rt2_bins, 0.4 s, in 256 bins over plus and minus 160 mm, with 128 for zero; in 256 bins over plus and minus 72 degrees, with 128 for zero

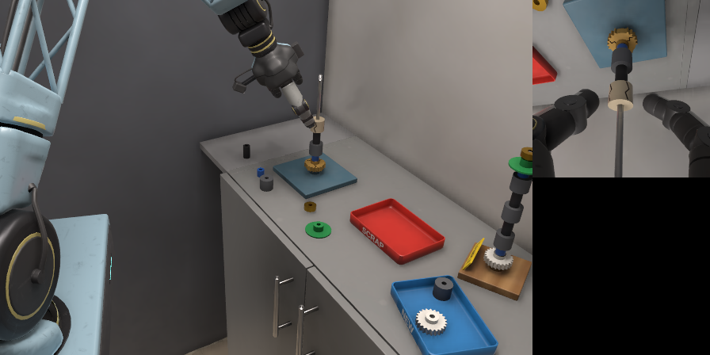R 584 603 980, 50 0 -87, -1 100 0, 44, tips 0 -35 176, 30 124 157, 0 33 178, -30 125 157. Camera 276 -498 1514, 17 83 -53, 98 -20 1

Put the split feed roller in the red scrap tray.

0 147 127 113 128 128 128 203 128 133 128 128 128 128 128 123 128 128 128 128
